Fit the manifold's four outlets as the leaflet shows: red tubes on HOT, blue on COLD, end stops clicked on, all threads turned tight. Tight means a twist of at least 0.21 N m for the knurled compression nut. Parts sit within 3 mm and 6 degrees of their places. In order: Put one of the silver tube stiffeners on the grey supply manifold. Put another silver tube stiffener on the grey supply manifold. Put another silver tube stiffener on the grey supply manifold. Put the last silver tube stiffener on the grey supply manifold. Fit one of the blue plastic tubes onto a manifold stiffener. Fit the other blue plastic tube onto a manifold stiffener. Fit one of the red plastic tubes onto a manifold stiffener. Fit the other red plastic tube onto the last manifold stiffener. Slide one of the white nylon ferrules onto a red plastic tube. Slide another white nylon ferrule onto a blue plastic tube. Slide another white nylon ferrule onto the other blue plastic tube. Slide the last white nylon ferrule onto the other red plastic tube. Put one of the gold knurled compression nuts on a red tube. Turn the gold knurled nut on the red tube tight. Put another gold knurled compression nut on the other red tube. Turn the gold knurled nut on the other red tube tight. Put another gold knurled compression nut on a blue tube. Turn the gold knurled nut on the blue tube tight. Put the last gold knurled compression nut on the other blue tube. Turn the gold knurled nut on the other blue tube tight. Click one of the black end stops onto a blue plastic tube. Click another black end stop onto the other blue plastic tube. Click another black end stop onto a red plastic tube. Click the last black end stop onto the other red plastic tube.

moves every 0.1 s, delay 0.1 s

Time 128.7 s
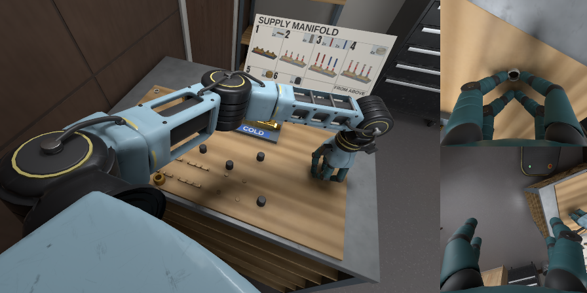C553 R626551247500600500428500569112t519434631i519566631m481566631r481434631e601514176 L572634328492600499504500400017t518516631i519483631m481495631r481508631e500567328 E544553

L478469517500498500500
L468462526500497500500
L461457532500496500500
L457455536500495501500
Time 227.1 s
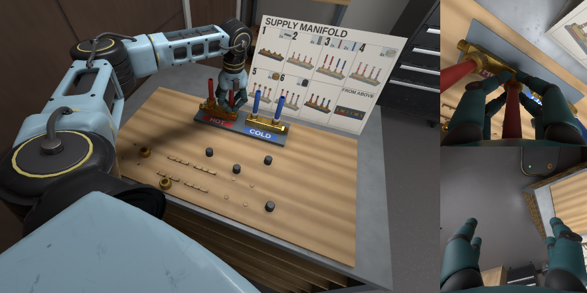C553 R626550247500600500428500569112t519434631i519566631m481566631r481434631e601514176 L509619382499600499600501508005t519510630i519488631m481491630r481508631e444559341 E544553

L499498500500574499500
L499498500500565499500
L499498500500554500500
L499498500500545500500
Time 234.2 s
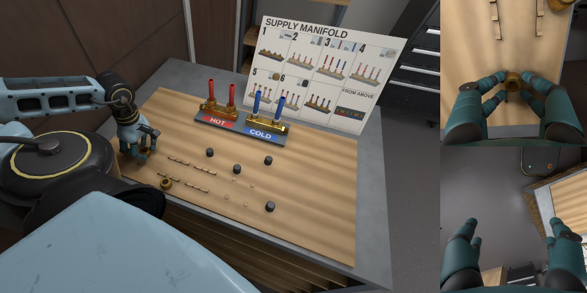C553 R626551247500600500428500569112t519434631i519566631m481566631r481434631e602514177 L442631346500600500454500411023t519520631i519480631m481480631r481520631e395545293 E544553

hold
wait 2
Lt500495500i500505500m500505500r500495500
L499499500500501500500
Lt500495500i500505500m500505500r500495500
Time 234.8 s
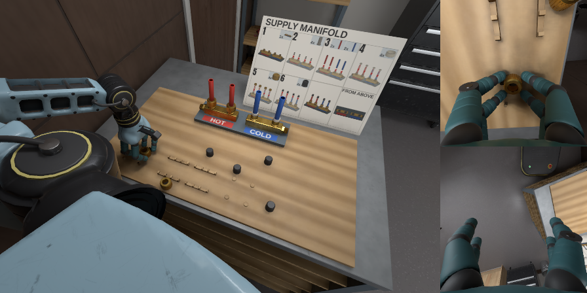C553 R626551247500600500428500569112t519434631i519566631m481566631r481434631e602514177 L442632346500600500454500411021t519519631i519481631m481481631r481519631e395545294 E544553

Lt500495500i500505500m500505500r500495500
L500500499t500495500i500505500m500505500r500495500
Lt500499500i500501500m500505500r500495500
Li500499500m500500499r500495500
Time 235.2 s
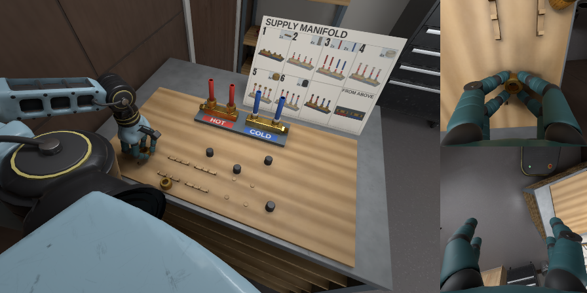C553 R626551247500600500428500569112t519434631i519566631m481566631r481434631e602514177 L442632346500600500453500412010t519513632i519486632m481487632r481512631e395545294 E544553

Lt500495498i500506498m500506498r500495498
Lt500491497i500512496m500511496r500491496
L500498499i500513495m500512495r500491495
L500489499
L501479499500498500500i500510496m500509496r500491496
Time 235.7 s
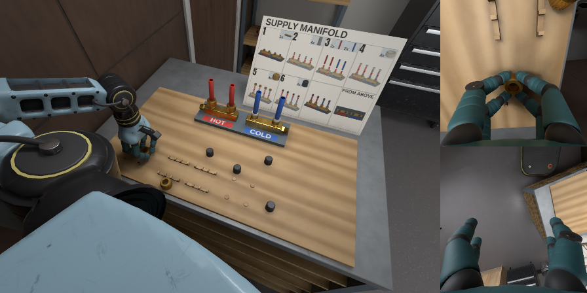C553 R626551247500600500428500569112t519434631i519566631m481566631r481434631e602514177 L442632346500600500453500412005t519510631i519489631m481489631r481510631e395545294 E544553

L504467500500494500500i500509496
L508460501500490500500t499494497i500510496m500509496e497500492
L512458502500484500500t499493496i500511495m500511495r500489495
L513460503500479500500t499492496i500513494m500512494r500488494
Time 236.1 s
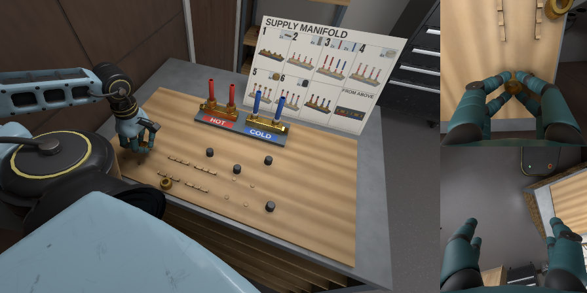C553 R626551247500600500428500569112t519434631i519566631m481566631r481434631e602514177 L443622346500600500459500409005t519510630i519489631m481490630r481510630e394544292 E544553

L514465504500476500500m500513494r500487494
L515469504500474500500i500513494
L516472504500474500500
L517474504500474500500
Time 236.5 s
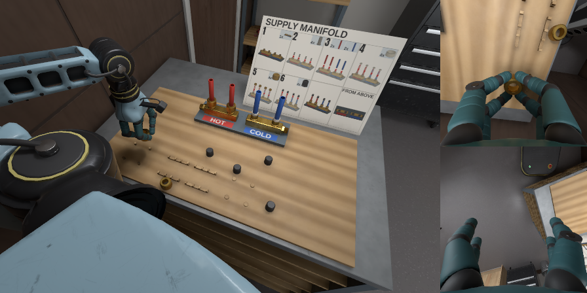C553 R626551247500600500428500569112t519434631i519566631m481566631r481434631e602514177 L447612347500600500481500402004t519509630i519489630m481490630r481509630e395545293 E544553

L518475504500474499500e505506516
L519477504500473499500
L520478505500473499500
L521479505500474500500
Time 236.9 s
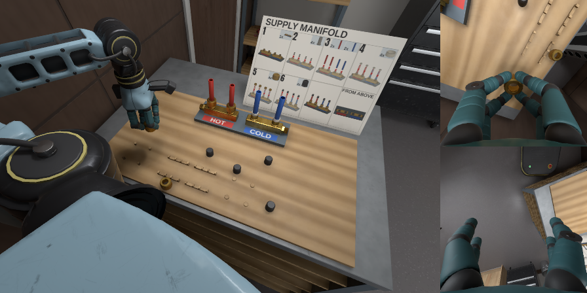C553 R626551247500600500428500569112t519434631i519566631m481566631r481434631e602514177 L454603349500600500513500401004t519509630i519489630m481490630r481509630e396546299 E544553

L522480505500474500500
L523481506500474500500
L524482506500474500500
L525483506500474500500
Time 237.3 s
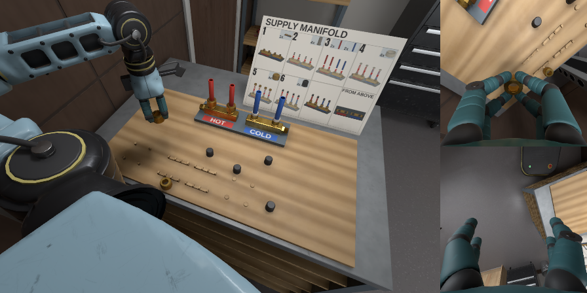C553 R626551247500600500428500569112t519434631i519566631m481566631r481434631e602514177 L461597351500600500541500409004t519509630i519489630m481490630r481509630e400546307 E544553

L525484506500473500500
L526486506500473500500
L526487506500473500500
L527488507500474500500
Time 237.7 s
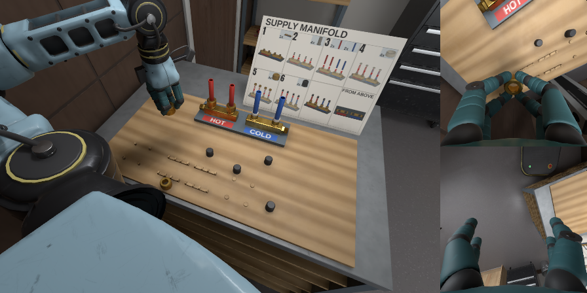C553 R626551247500600500428500569112t519434631i519566631m481566631r481434631e602514177 L469592354499600500566500425004t519509630i519489630m481490630r481509630e405547315 E544553

L527488507500474499500
L528489507501474499500
L528490507501474500500
L528491507501474500500
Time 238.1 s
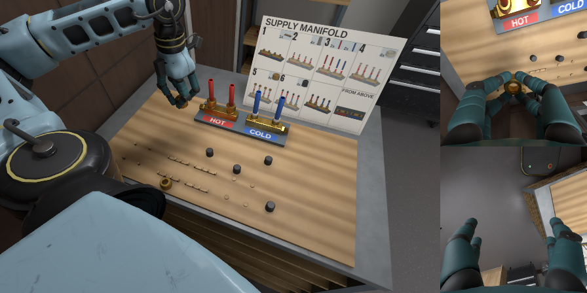C553 R626551247500600500428500569112t519434631i519566631m481566631r481434631e602514176 L477589356500600500584500446004t519509630i519489630m481490630r481509630e411548323 E544553

L528492506500474500500
L528492507500473500500
L528493507500473500500
L529494507501473500500
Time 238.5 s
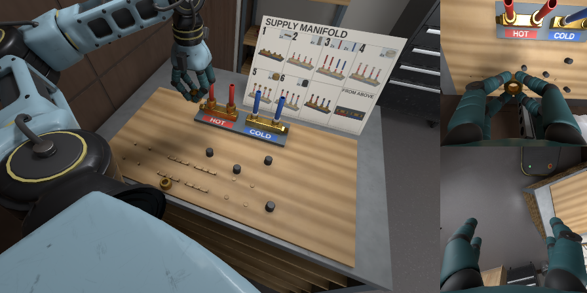C553 R626551247500600500428500569112t519434631i519566631m481566631r481434631e602514176 L485586358500600499595500469004t519509630i519489630m481490630r481509630e417549328 E544553

L529495507501474500500
L529495507501474500500
Re500500501 L529496507500474499500e527499515
L529496507500474499500
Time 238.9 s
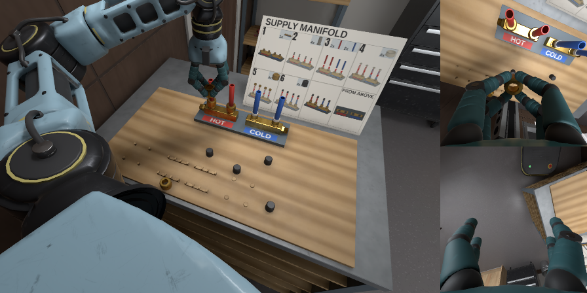C553 R626551247500600500428500569112t519434631i519566631m481566631r481434631e602514176 L496585361499600500600501502004t519509630i519489630m481490630r481509630e428551335 E544553

L529497507500474499500
L529497507501474500500
L529498507501473500500
L529499507501473500500
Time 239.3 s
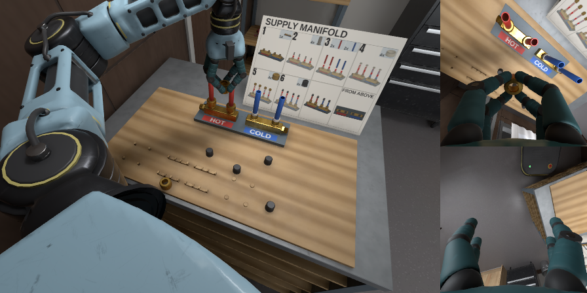C553 R626551247500600500428500569112t519434631i519566631m481566631r481434631e601514176 L504584364500600499596500527004t519509630i519489630m481490630r481509630e435550338 E544553

L528500507500473500500
L529500507500474500500
L531501508501475500500
L533501509501476500500
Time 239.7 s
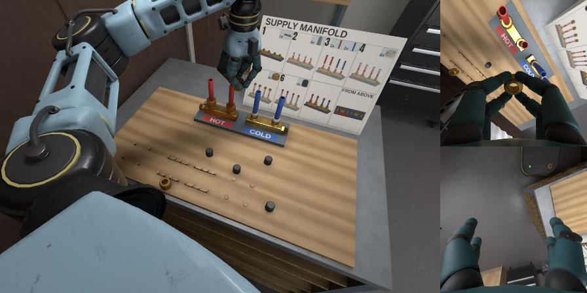C553 R626551247500600500428500569112t519434631i519566631m481566631r481434631e601514176 L514584367500600499582501557004t519509630i519489630m481490630r481509630e446550342 E544553

L536503509501478499500
L537504510501482499500
L533506508501488499500
L526507507501493500500
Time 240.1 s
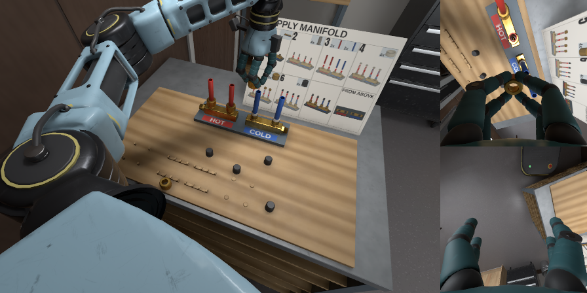C553 R626551247500600500428500569112t519434631i519566631m481566631r481434631e601514176 L524585370500600499568501573004t519509630i519489630m481490630r481509630e455550343 E544553

L516506504
hold
hold
hold
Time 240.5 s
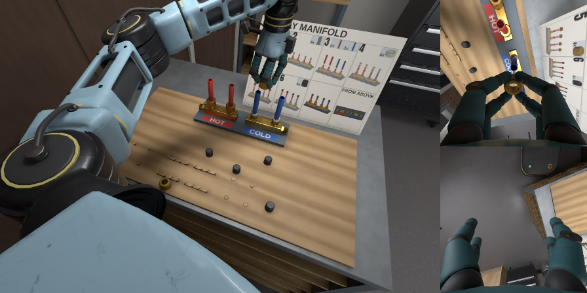C553 R626551247500600500428500569112t519434631i519566631m481566631r481434631e601514176 L531587371499600499564501577004t519509630i519489630m481490630r481509630e462550343 E544553

hold
hold
L495502502
L491504505
L489507507
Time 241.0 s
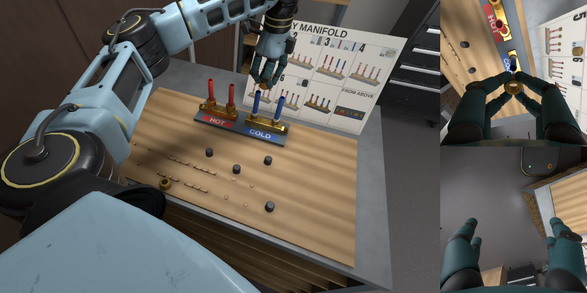C553 R626551247500600500428500569112t519434631i519566631m481566631r481434631e601514176 L531588372500600500564500577004t519509630i519489630m481490630r481509630e462551343 E544553

L490508507
L493510505t500494498i500511496m500510496r500490496
L496511502t500495499i500508497m500508497r500492497
L498511500
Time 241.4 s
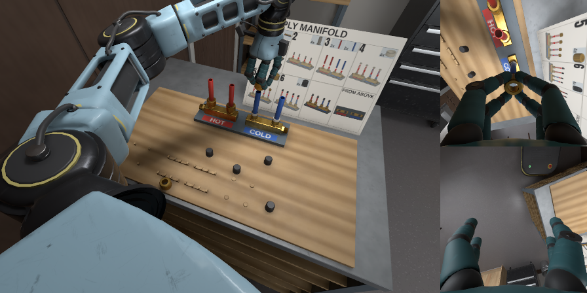C553 R626550247500600500428500569112t519434631i519566631m481566631r481434631e601514176 L528591374500600500564500577004t519509630i519489630m481490630r481510630e460552343 E544553

L499511499t499495498
L499511499
L499511499
L499511499
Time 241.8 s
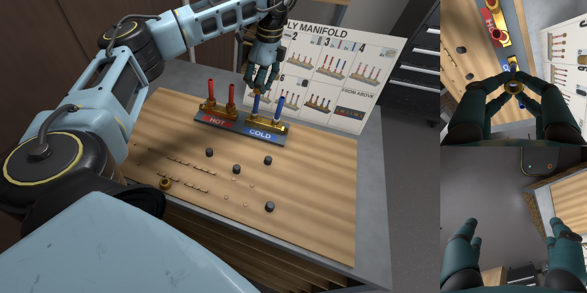C553 R626551247500600500428500569112t519434631i519566631m481566631r481434631e601514176 L528594374500600500564500577004t519509630i519489631m481490630r481510630e459553343 E544553

L499511499
L499510499
L499508499
L499508499
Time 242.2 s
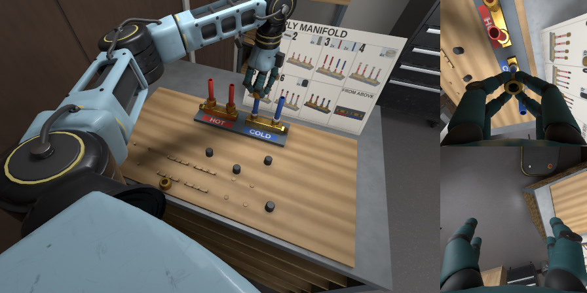C553 R626551247500600500428500569112t519434631i519566631m481566631r481434631e601514176 L528598374500600500564500577004t519509630i519489631m481490630r481510630e459554343 E544553

L499509499
L499516499
L499522499
L499528499
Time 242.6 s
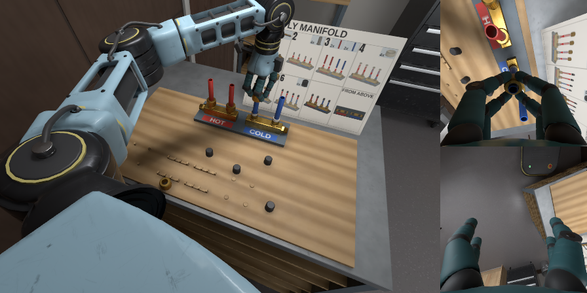C553 R626551247500600500428500569112t519434631i519566631m481566631r481434631e601514176 L528602374500600500564500577004t519509630i519489631m481490630r481510630e458555343 E544553

L499530499
L499531499i500510496m500509496r500491496
L499530499t499493497i500511495m500510495r500489495
L499524499t499492497i500512495m500512495r500488495
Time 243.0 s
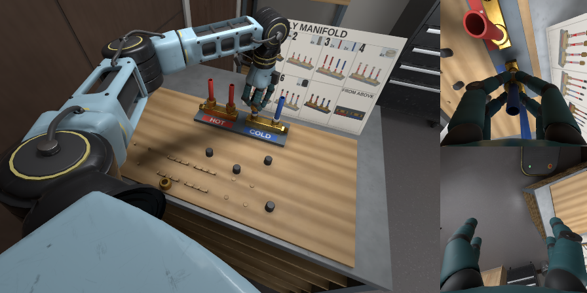C553 R626551247500600500428500569112t519434631i519566631m481566631r481434631e601514176 L528611374500600500564500577004t519509630i519489631m481490630r481510630e458559343 E544553

L499517499i500513494r500487494
L499509499
L499505499t499495498i500509497m500508497r500492497
hold
